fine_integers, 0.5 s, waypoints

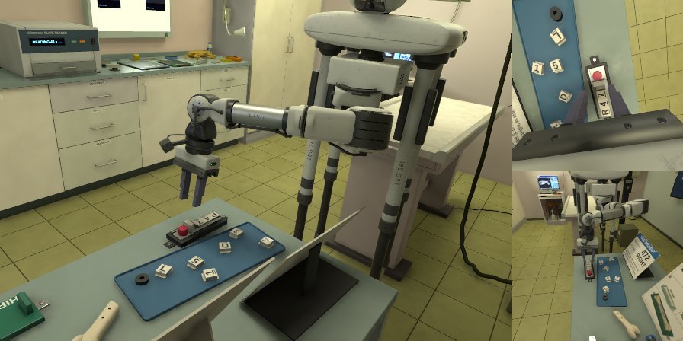R 696 -239 110, 20 -3 -98, -16 -99 0, 38. Camera 1306 279 552, -80 -44 -41, -52 85 8
69644,-23896,10967,31017,-2446,3094,3797

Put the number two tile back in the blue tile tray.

68729,-23781,5988,28328,-2204,11833,3798
